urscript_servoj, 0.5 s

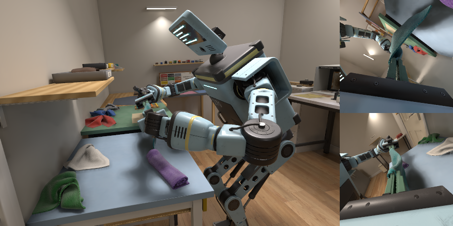R joints 93 55 -64 106 -35 46 -52, 501 -100 931, 0 98 -18, 94 -6 -34, 3. L joints 90 58 -60 105 146 -50 -54, 502 131 932, 0 -99 -17, 94 6 -34, 4. Torso joints 311. Base. Camera 566 949 1162, -17 -95 -25, -98 19 -5
servoj([1.6297, 0.9602, -1.1240, 1.8576, -0.6176, 0.7972, -0.9091]) # right
rq_move(248) # right
servoj([1.5692, 1.0091, -1.0452, 1.8343, 2.5536, -0.8735, -0.9503]) # left
rq_move(245) # left
set_torso([0.311])
set_base([0.000, 0.000, 0.0000])

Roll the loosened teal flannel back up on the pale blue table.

servoj([1.6786, 0.9741, -1.1965, 1.8560, -0.5448, 0.7769, -0.6055]) # right
rq_move(255) # right
servoj([1.5499, 1.0110, -1.0312, 1.8418, 2.5584, -0.8619, -0.5905]) # left
rq_move(246) # left
set_base([0.000, 0.000, -0.0001])
